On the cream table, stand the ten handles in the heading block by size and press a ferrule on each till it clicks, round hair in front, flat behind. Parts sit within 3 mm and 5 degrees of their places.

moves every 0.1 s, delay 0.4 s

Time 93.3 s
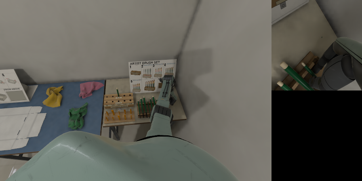C554 R560723372462584462589544508003t519541649i521572650m508552590r487548580e527639308 E540554

Rt500502499
Rt500507498i500495498m500500499r500500499
Rt501511497i501493497m500499496r500500496
Rt501512496i501492496
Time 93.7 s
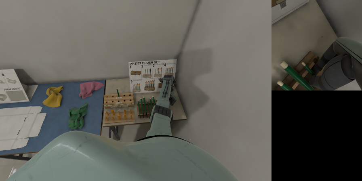C554 R560723372462584462589544508000t519543649i522567651m508552590r487548580e527639308 E540554

Rt501511497m500500496r500500496
Rt501510497m500500496r500500497
Rm500500496r500500497
Rm500500496r500501497
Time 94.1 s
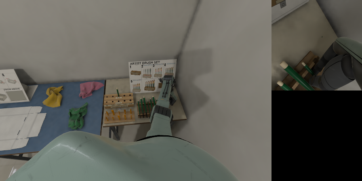C554 R560723371462584462589544508000t519544649i522565650m508552586r487548576e527639307 E540554

hold
Rm500500496r500501497
hold
R501496501502500500500m500501497r500501497
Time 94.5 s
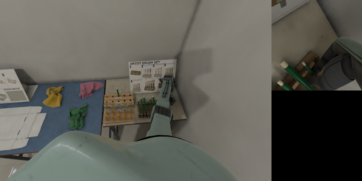C554 R559723371462584462589544508000t520544649i522565650m508552581r487549572e527639307 E540554

R501489500506500500500
R499484498509500500500
R495479497510501500500m500501499r500501499
R491477498510501501500
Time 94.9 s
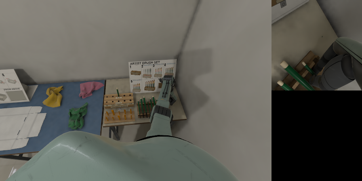C554 R560723372462585463589544509000t520544649i522566650m508552577r487550569e527640307 E540554

R487475499510500501500
R481471499510500501500
R475467500511501502500
R471464500512501502500
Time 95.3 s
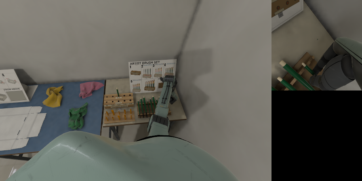C554 R558714372462590477590542514000t519545649i522566650m508554576r487551567e524650295 E540554

R468461500513501502500
R467460500513500502500
R467460501513500502500
R466461501513501502500
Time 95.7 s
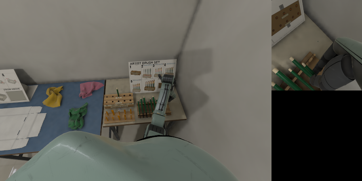C554 R548700372461592493590540520000t519545649i522566650m508554576r487551567e518656286 E540554

R465462500514501502500
R461467501515500502500
R456474501515500502500
R452483502515501502500
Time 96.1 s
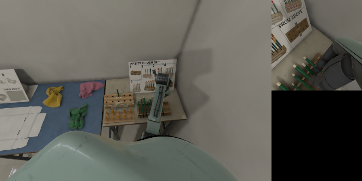C554 R533683373460591513589536527000t519545649i522566650m508554576r487551567e512660278 E540554

R449492502515501502500
R448500502515500501500
R448505502515500501500
R448507502515501502500
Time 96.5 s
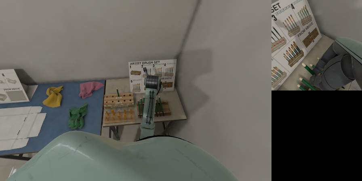C554 R515671375459585534589530533000t519545648i522566650m508554576r487551567e506663270 E540554

R448507502515501502500
R449508502515500502500
R449508502515500502500
R449508502514500502500
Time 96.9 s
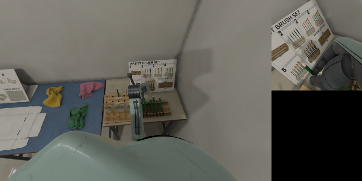C554 R492672377459575552590522538000t519545648i522566650m508554576r487551567e501666257 E540554

R449508503514500501500
R449509503514501501500
R449509503514501502500
R449508503514500502500
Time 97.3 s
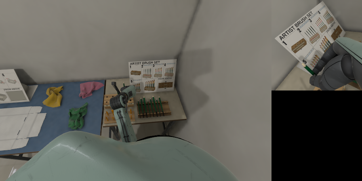C554 R469674378459561568590515541000t519545648i522566650m508554576r487551567e500667250 E540554

R452507503513500501500
R462506502511500501500
R475504501507500501500
R488502501503499501500
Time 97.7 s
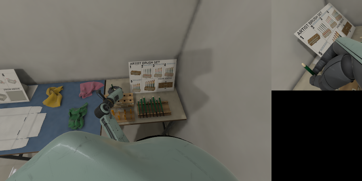C554 R447677380459544580590507542000t519545648i522566650m508554576r487551567e495666252 E540554

hold
R501500500500500500500
hold
hold
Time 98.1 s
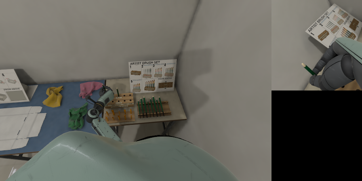C554 R435679381459534585591503542000t519545648i522566650m508554576r487551567e490665256 E540554

R499505500499500503500
R499510501497500505500
R500512501497500504500
R500511500
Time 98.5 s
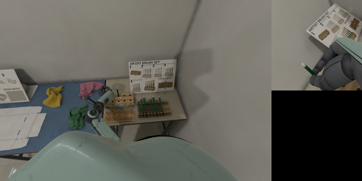C554 R435679381459534585591503542000t519545648i522566650m508554576r487551567e490665256 E540554

R499509500
R499507500
hold
hold
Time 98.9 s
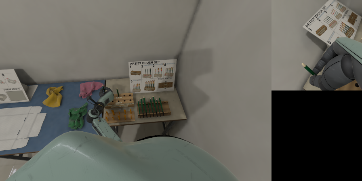C554 R434683381458535584590509542000t519545648i522566650m508554576r487551567e490665256 E540554

hold
R500506500
R500513500
R500521500
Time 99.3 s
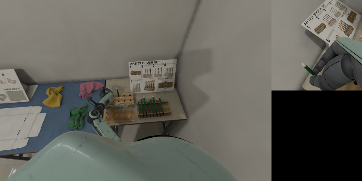C554 R434685382458535584590509542000t519545648i522566650m508554576r487551567e490665256 E540554

R500527500
R500525499
R501520499
R501514500
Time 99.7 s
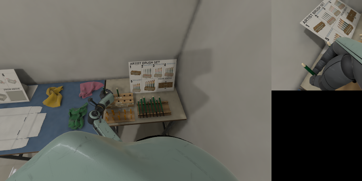C554 R434691382458535584590509542000t519545648i522566650m508554576r487551567e489665256 E540554

R500509500t501507498i501494498
R500505500t500502499i500498499
Rt500499500i500501500
hold
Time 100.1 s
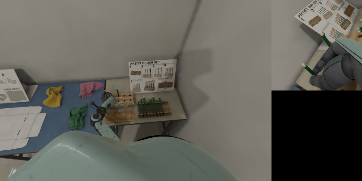C554 R434700382458534584590509542000t519545648i522566650m508554576r487551567e489665257 E540554

Rt500499500i500501500
hold
Rt500497500i499503500
Rt501496500i499506500m500499503r500499504
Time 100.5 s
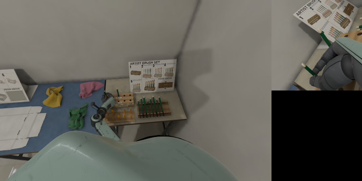C554 R434701382458535584590509542000t519543649i522567650m508554576r487551567e488665257 E540554

Rm500498505r500497507
Rm500499509r500497508
R501499498r500499507
R503496493m500501505r500500505
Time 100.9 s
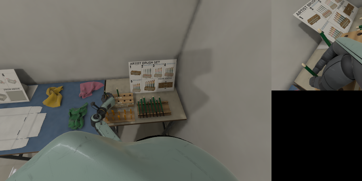C554 R434701382458535584590509542003t519540649i521570650m508554577r487551568e488665257 E540554

R508492487m500500503
R521489481496499500500m500500503r500500502
R533487478492499500500
R543488480488499499500m500500502
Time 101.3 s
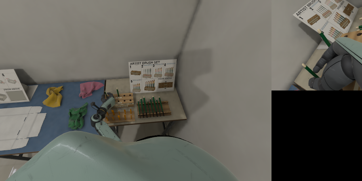C554 R435700380458535584590509542006t519539649i521574650m508553586r487548578e490665256 E540554

R549490484485498498500
R551491486484498498500
R550491486484499498500
R550491486484499498500
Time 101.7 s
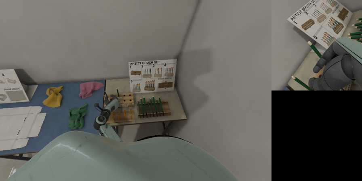C554 R448696371457545578590513542006t519539649i521574650m508552589r487548580e500667245 E540554

R550492486483499498500
R550492486483498498500
R550492486483498497500
R550493486483499497500
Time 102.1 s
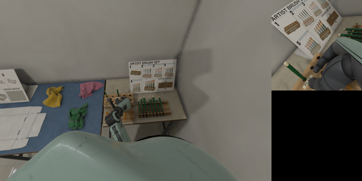C554 R470693364456564563589522540006t519539649i521574650m508552589r487548580e506667236 E540554

R551493487483499497500
R551494488483499497500
R551496489482499497500
R549501495482499497500
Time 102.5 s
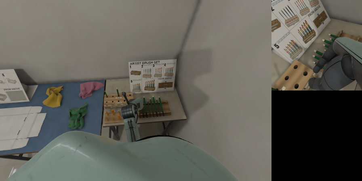C554 R492690356455578543588530537006t519539649i521574650m508552589r487548580e504667236 E540554

R547507502481499497500
R544514509480499497500
R540518515481498497500
R534521519483498497500
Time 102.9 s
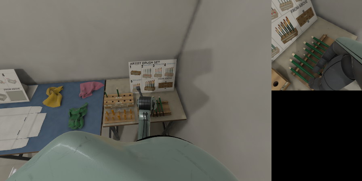C554 R514688351457588521588536531006t519539649i521574650m508552589r487548580e505667249 E540554

R529523521484499497500
R526522520485499497500
R523521519487499497500
R521520519489499497500
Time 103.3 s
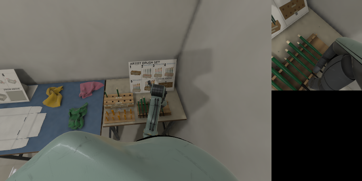C554 R531696355458591495588542524006t519539649i521574650m508552589r487548580e510663269 E540554

R520519517490499497500
R517516515491500498500
R516514513492500498500
R515514513492499498500
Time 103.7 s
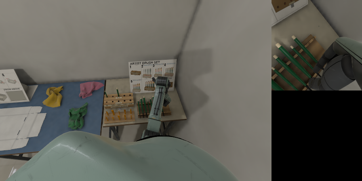C554 R542705362461588475588544516006t519539649i521574650m508552589r487548580e516656286 E540554

R514514512493499498500
R513512511494499498500
R511510510495499498500
R507506506497500498500
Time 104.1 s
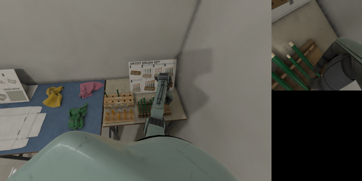C554 R549712368462584461589545511006t519539649i521574650m508552589r487548580e521647300 E540554

hold
hold
hold
R499504499
